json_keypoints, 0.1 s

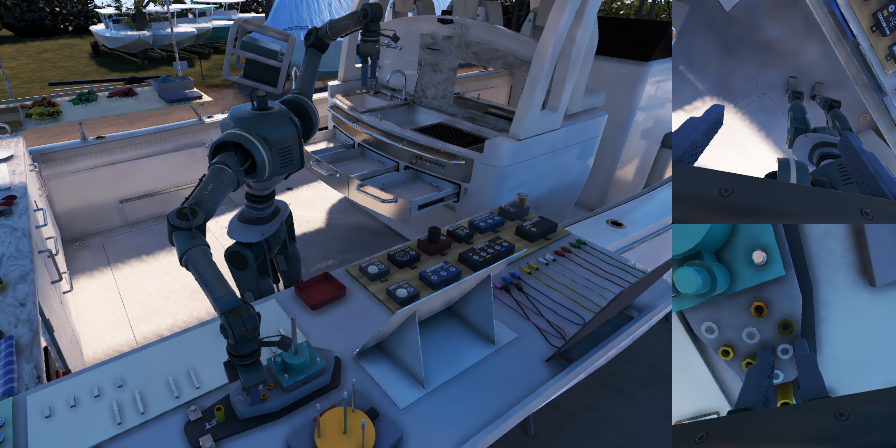R 317 -714 62, 2 1 -100, 73 -69 1, 21. L 312 276 535, 0 0 -100, 0 -100 0, 110. Base. Camera 689 -1257 865, -27 82 -51, 95 31 0
{"right": {"points": [315.5, -715.0, 181.9, 302.5, -700.0, 61.8, 332.3, -728.0, 62.0]}, "left": {"points": [312.3, 275.7, 655.5, 312.1, 210.7, 535.5, 312.2, 340.7, 535.4]}, "base": [0.0, 0.0, 0.000]}

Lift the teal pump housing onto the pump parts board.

{"right": {"points": [315.4, -706.3, 203.3, 295.4, -670.4, 83.6, 352.2, -727.9, 84.1]}, "left": {"points": [311.9, 275.9, 655.6, 311.9, 210.9, 535.6, 311.9, 340.9, 535.6]}, "base": [-0.2, -0.1, 0.000]}
